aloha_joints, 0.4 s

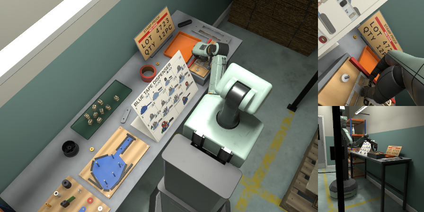R joints -27 30 90 25 -85 -59, 634 375 955, 31 2 -95, 7 100 4, 9, tips 19 37 148, 21 76 150, 9 54 75, -13 52 67. Torso joints 651. Base. Camera -392 -62 2296, 40 30 -87, 57 -82 -2
[-0.465, 0.527, 1.578, 0.434, -1.483, -1.038, 0.07, 0.019, 0.037, 0.148, 0.021, 0.076, 0.150, 0.009, 0.054, 0.075, -0.013, 0.052, 0.067, 0.651, 0.000, 0.000, 0.000]

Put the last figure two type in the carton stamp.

[-0.465, 0.527, 1.577, 0.435, -1.482, -1.039, 0.11, 0.020, 0.034, 0.148, 0.021, 0.078, 0.150, 0.009, 0.054, 0.075, -0.013, 0.052, 0.067, 0.651, 0.000, 0.000, 0.000]
